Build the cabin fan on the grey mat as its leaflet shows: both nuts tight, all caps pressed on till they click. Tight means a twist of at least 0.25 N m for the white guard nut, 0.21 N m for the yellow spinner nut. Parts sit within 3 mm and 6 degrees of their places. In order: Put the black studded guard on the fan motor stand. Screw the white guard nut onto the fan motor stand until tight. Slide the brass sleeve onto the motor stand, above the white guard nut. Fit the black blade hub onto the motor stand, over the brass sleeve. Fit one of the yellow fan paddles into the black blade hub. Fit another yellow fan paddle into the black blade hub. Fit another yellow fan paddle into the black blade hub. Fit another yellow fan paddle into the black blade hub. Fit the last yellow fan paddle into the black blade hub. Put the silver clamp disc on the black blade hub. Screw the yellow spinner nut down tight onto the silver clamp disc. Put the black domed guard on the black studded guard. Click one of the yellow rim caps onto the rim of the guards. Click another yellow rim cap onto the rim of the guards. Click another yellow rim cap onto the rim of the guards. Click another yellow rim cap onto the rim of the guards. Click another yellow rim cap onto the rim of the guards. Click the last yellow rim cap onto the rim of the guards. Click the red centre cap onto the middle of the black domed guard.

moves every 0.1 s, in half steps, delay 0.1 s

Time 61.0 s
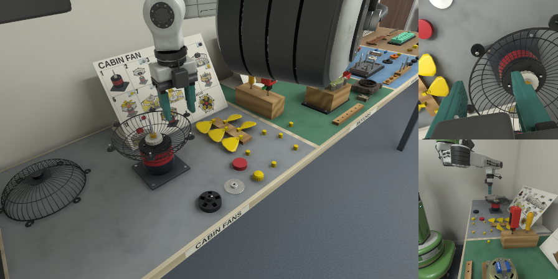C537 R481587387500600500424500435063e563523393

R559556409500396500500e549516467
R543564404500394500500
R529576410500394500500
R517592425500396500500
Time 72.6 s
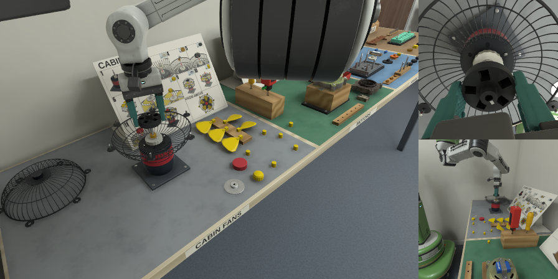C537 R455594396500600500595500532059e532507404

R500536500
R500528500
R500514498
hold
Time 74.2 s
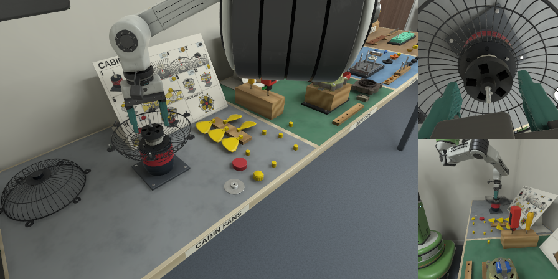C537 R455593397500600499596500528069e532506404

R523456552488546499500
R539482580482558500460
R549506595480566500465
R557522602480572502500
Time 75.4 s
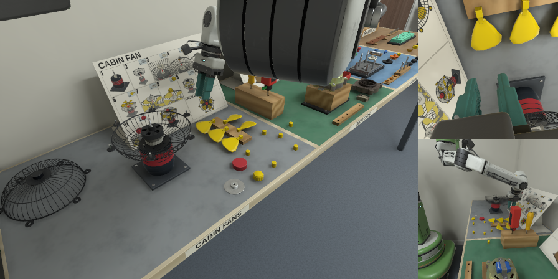C537 R492606449473594478562500422024e554528397

R528578521
R502568502
R490552495
R492530495
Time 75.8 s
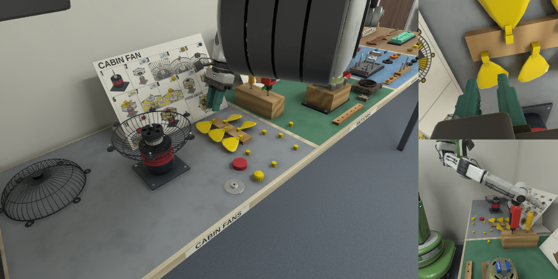C537 R495620451473594478563500422024e550537396

R496512498
R498502498
hold
hold
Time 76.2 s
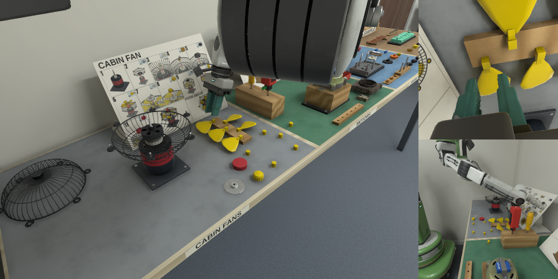C537 R494621451473594479563500422024e550538396

R498514498
R498528498
R498534498
R500528500500502500477
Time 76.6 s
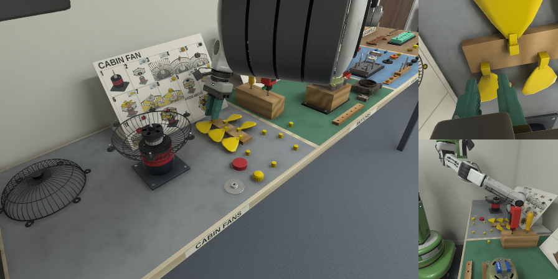C537 R494626450473594478563500422024e548541396

R500520500
hold
hold
hold
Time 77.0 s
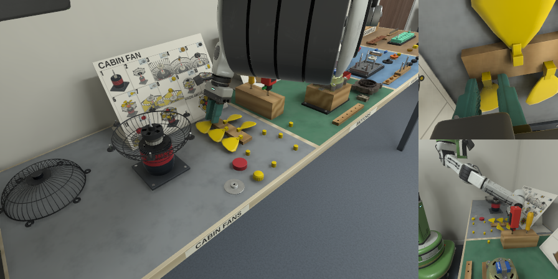C537 R494629450473594479562500422018e547543396

hold
R500500500
hold
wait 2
R500486500
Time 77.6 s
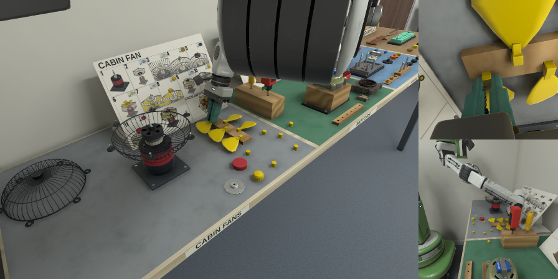C537 R494629451473594478562500422009e547543396

R500466498500498500500
R500434498500494500500
R499410494500488500500
R493390487500482500500
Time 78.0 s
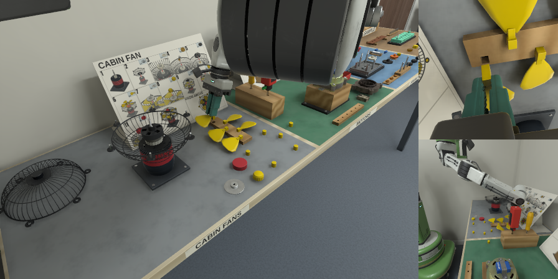C537 R494617450474594478566500425009e551535396

R486386477500478500500
R474390461498478500500
R461400444498478500500
R451418427498478500500e512440497
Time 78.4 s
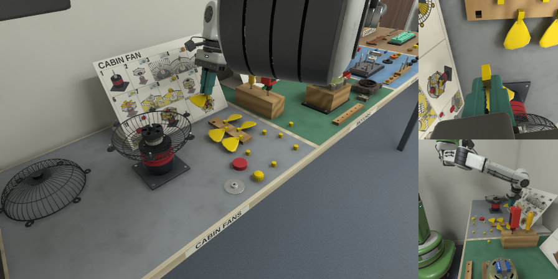C537 R489594442478594474576500436009e555521397

R444436414498476500500
R437454406498476500500
R431466401498478502500
R431476399498478502500
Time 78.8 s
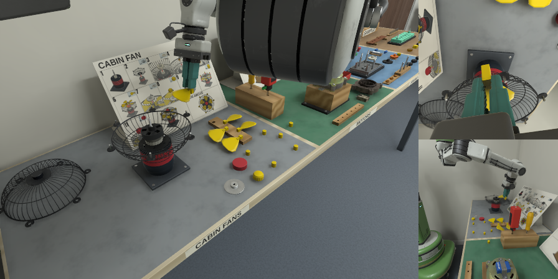C537 R476583423483594471586500449009e555513397

R431478399500478500500
R431480399500478500500
R431484399500478500500
R434492407498478502500e446488517
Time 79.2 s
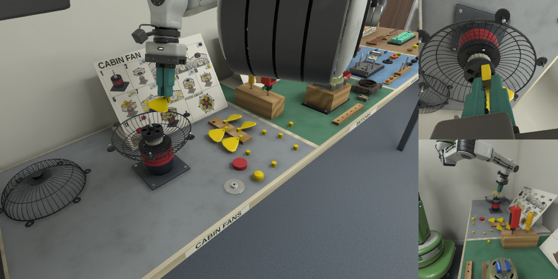C537 R462579402488594469593500464009e548510400

R441502418498482502500e448494515
R461524442498486500500e461512512
R479540468500492500500e473526509
R491544487500496500500
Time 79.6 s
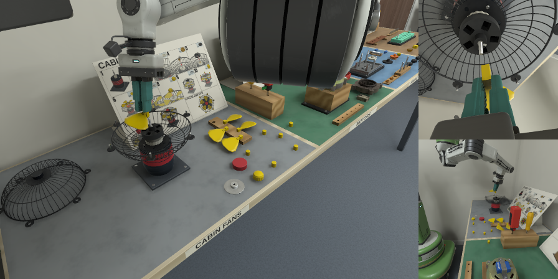C537 R453583390491594467596500474009e539511403

R496536496
R500522500
R502506502
hold
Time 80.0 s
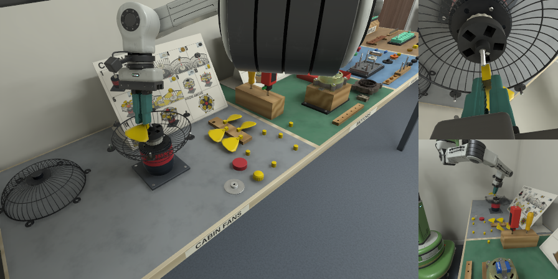C537 R453589389491594467597500474009e538514403

hold
hold
R500510500
R502520500500502500500
R500524498
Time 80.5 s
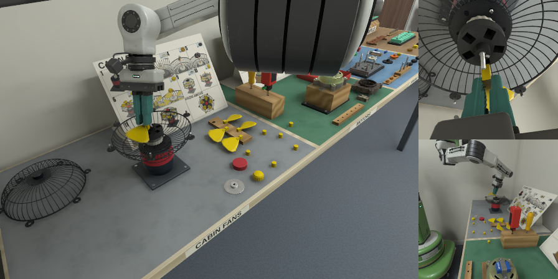C537 R453591389491594467597500474009e538515403

R500520498
R500512498
hold
hold
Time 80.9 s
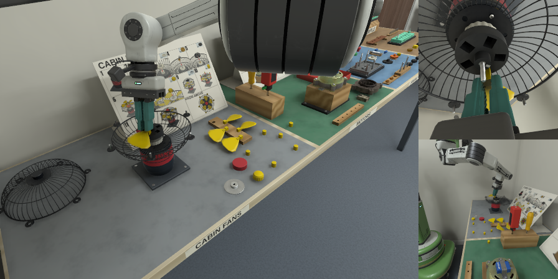C537 R453594389491594467596500473009e538517403

R500500500
R500506500
R500514500500500500510
R500512500500500500508
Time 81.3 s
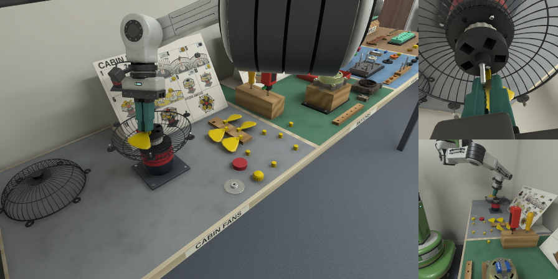C537 R453595389491594467596500473009e538518403

R500506500
hold
hold
hold
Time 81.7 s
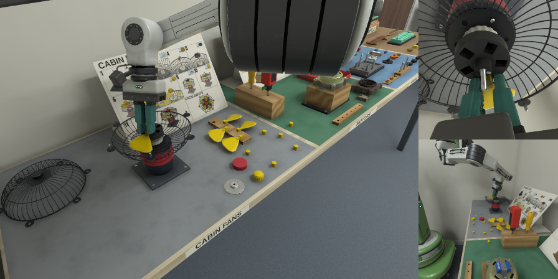C537 R453596389491594467596500473017e538519403

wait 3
R500484500
R502468500500502500506
R507448507500506500500
R517442516500514500500
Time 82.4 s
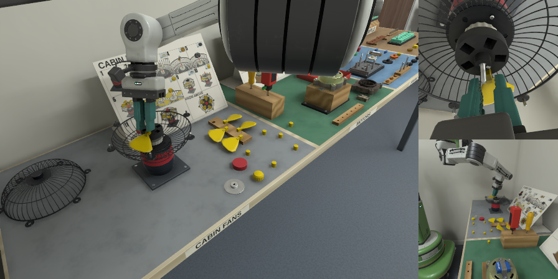C537 R453592389491594467596500472017e539515403

R541456536500522500500
R565482556500528500500
R580506572500532500500
R585522578500534500500
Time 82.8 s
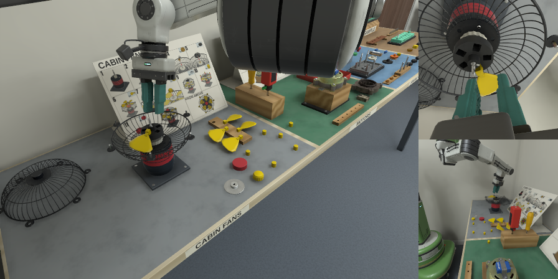C537 R463585398485594469590500457023e553512398

R589534581500536500500
R591538581500536500500
R589540581500536500500
R589540581500536500500
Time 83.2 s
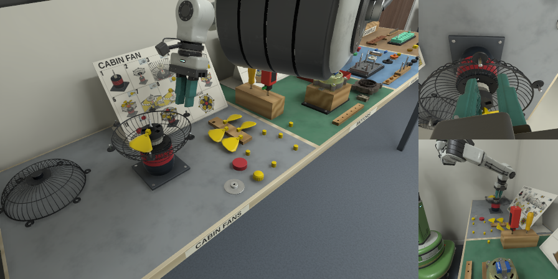C537 R482591415478594474576500435023e566517391

R587546579500528500500
R585550576502518500500
R578562568
R567572557
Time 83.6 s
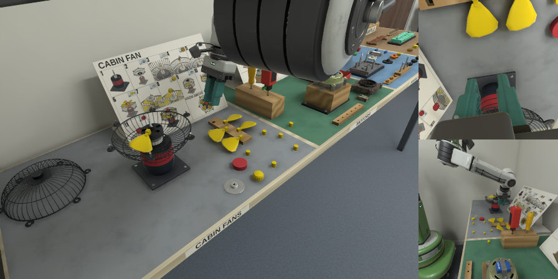C537 R499602432473594478563500422023e571524388

R539578534
R513576511
R496560498
R491542493
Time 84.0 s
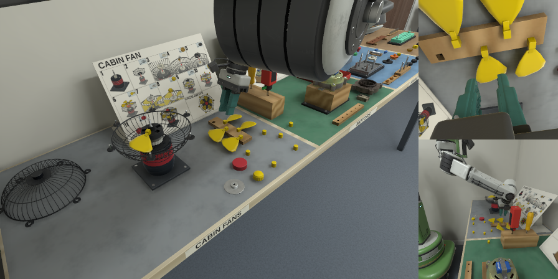C537 R507617438473594478563500422023e568534388

R492520495
hold
hold
hold
hold
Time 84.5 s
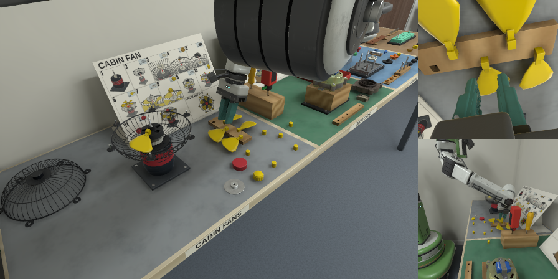C537 R506621437473594479563500423023e567535388

R498514500500502500500
R498528500
R498534498
R498530500500500500477
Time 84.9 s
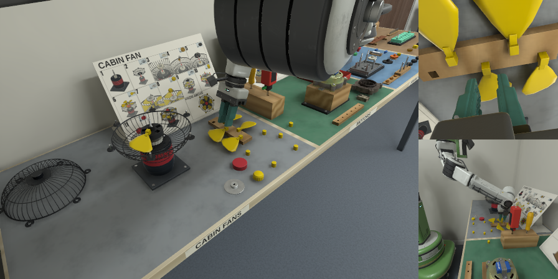C537 R505626437473594479563500422023e566538388

R500520500
R500510500
hold
hold
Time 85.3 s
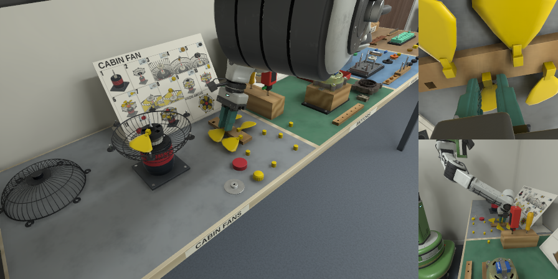C537 R505629437473594479563500422012e565540388

hold
hold
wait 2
R500484500
R498466498
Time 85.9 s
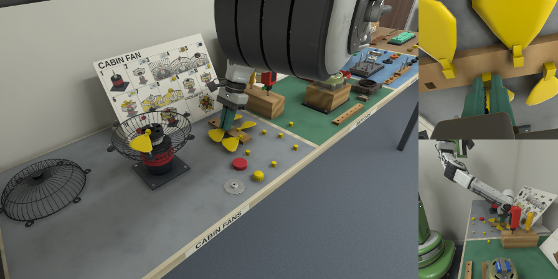C537 R505629437473594479563500422009e565540388

R498438498500506500500
R496412498500512500500
R490392495500518500500
R479386488498520500500
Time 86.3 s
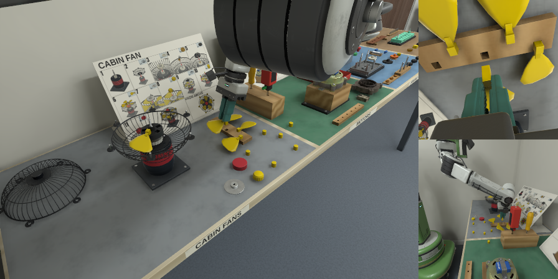C537 R504614437472594481558501418009e570529387

R464390475498522500500
R449400465498522500500
R434418452500522500500
R419434444500520502500
